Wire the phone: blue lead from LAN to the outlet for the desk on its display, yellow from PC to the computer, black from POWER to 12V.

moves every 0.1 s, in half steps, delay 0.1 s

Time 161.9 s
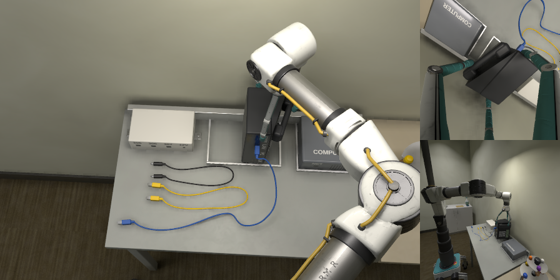C566 R543760388500600501400500493131t500449700i579541699m433534700e572668301

Rt498506500i447488503
Rt498508500i446487503m554490497
R497490496t498509499i444486502m556489496
Rt498510499i443486502m557489496
Rt498510499m558489496
Rt498508500i444487503m556490497
R495492496t498507500i446487503m554491497
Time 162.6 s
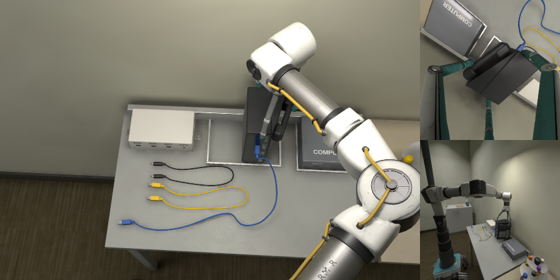C566 R543760389500600501400500493131t500449700i579540699m433534700e571669301

R495496496t498506500i447488503m553491497
R497498496t498507500i445487503m555491497
R497498496t498509499i444486502m556490496
R497498496t498510499i443486502m557489496
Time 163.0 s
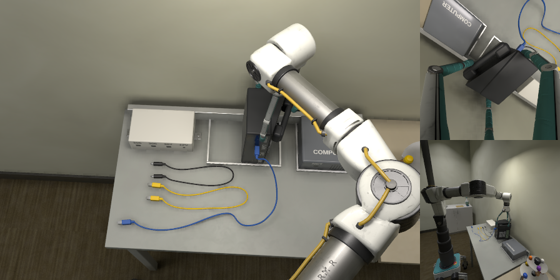C566 R543761389500600501400500493131t500449700i579540699m433534700e571669301

R497498496t498510499i442486502m558489496
R497498496t498508499i443487502m557490496
R497498496t498507500i445487503m555491497
R496498498t498505500i447488503m553492497
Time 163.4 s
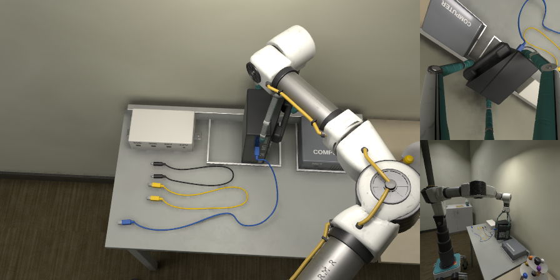C566 R543762389500600501400500493131t500449700i579541699m433535700e571670301

R496500498t498504500i449488503m551492498
R496502498t498505500
R498490499t498505500i447488504m552492498
R499490497t498505500
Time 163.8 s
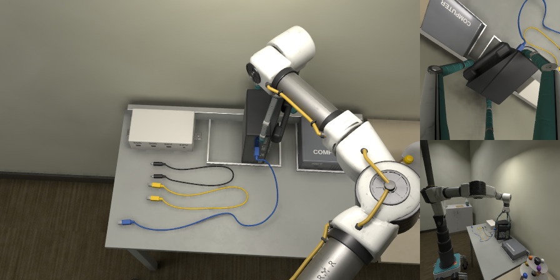C566 R543763388500600501400500493131t500449700i580541699m433535700e571670301

Rt498505500
Rt498505500
Rt498505500
Rt498505500
Rt498506499i446488503m552491497
R497494496t498506499m553490497
